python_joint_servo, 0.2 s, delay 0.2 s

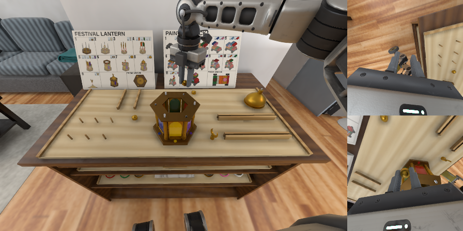R joints 106 23 -103 71 -74 89 -85, 534 -123 173, 0 0 -100, -75 -67 0, 23. L joints 111 96 -90 119 -81 110 -101, 292 425 194, 0 0 -100, 81 -58 0, 30. Torso joints 353. Base. Head -9 46. Camera 120 -13 428, 69 -11 -72, -16 -99 0
right.servo_j([1.856, 0.401, -1.797, 1.247, -1.286, 1.546, -1.487])
right.gripper.move(0.023)
left.servo_j([1.941, 1.681, -1.563, 2.084, -1.414, 1.914, -1.761])
left.gripper.move(0.030)
torso.move(0.353)
base.move(0.000, 0.000, 0.000)
head.move(-0.158, 0.800)

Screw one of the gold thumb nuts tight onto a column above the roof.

right.servo_j([1.869, 0.327, -1.743, 1.267, -1.276, 1.583, -2.073])
right.gripper.move(0.020)
left.servo_j([1.943, 1.680, -1.561, 2.082, -1.413, 1.917, -1.761])
torso.move(0.352)
